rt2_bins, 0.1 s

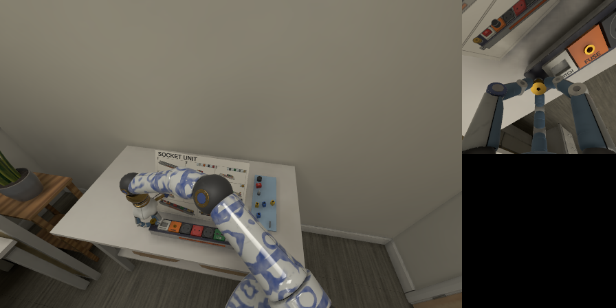R 336 552 72, -1 2 -100, -94 -33 0, 22, tips 0 -19 146, 17 8 147, -15 10 147. Base. Camera 22 165 811, 72 12 -69, 16 -99 0

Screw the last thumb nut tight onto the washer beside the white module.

0 128 128 128 128 128 87 245 128 129 127 126 127 127 130 127 127 128 128 128
